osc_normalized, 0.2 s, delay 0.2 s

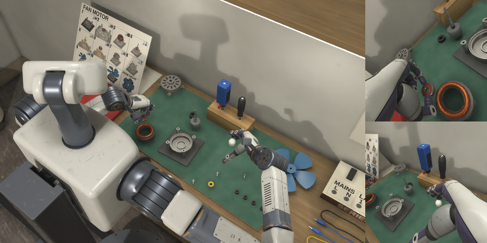R 457 -201 983, -24 66 -71, 94 34 0, 96, tips 15 -12 123, 21 106 124, 4 106 125, -13 107 122, -28 104 102. L 429 185 887, 0 0 -100, -99 15 0, 14, tips 17 -26 107, 18 -66 109, 6 -45 63, -10 -43 56, -22 -42 51. Base. Camera -198 -523 2085, 47 38 -80, 60 -80 -2

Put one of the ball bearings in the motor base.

[0.000, 0.000, 0.000, 0.000, 0.000, 0.000, -1.00, 0.000, 0.000, 0.000, 0.000, 0.000, 0.000, 0.000, 0.000, 0.000, 0.000, 0.000, 0.000, 0.000, 0.000, 0.000, 0.027, -0.296, -0.026, -0.005, -0.003, 0.087, 1.00, 0.000, 0.000, 0.000, 0.000, 0.000, 0.000, 0.000, 0.000, 0.000, 0.000, 0.000, 0.000, 0.000, 0.000, 0.000, 0.000, 0.000, 0.000]
